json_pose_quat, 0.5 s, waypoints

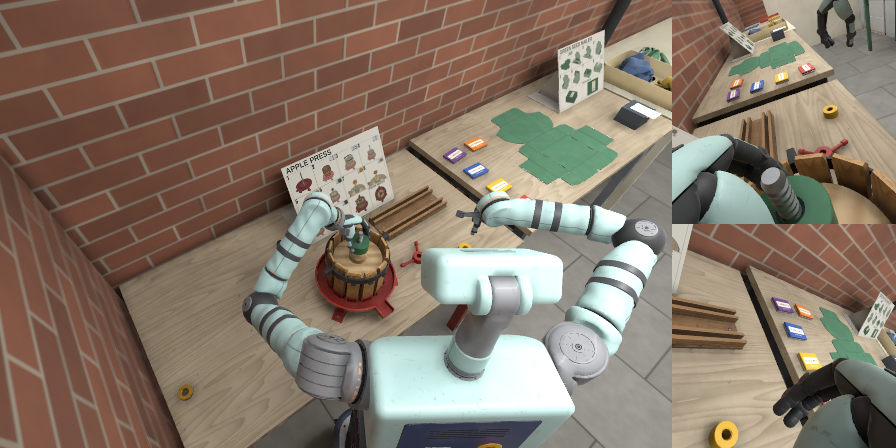R 531 -216 242, 0 0 -100, 92 -39 0, 40, tips 13 13 104, 17 66 106, 4 65 105. L 477 134 233, -27 -30 -91, -77 64 2, 51, tips 13 -6 105, 18 -69 105, 3 -70 105. Base. Camera -179 249 1092, 64 -4 -76, -3 -100 3
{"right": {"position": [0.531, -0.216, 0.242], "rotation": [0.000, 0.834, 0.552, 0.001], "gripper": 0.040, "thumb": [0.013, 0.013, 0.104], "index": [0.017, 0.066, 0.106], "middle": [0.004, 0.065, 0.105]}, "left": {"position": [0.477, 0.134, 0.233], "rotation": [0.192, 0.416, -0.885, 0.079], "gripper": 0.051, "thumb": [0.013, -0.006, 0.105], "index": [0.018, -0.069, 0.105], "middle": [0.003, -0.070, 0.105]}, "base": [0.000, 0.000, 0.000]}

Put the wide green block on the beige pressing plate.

{"left": {"position": [0.477, 0.134, 0.203], "rotation": [0.191, 0.416, -0.885, 0.078], "gripper": 0.036, "thumb": [0.014, -0.020, 0.104], "index": [0.018, -0.060, 0.104], "middle": [0.003, -0.064, 0.104]}}
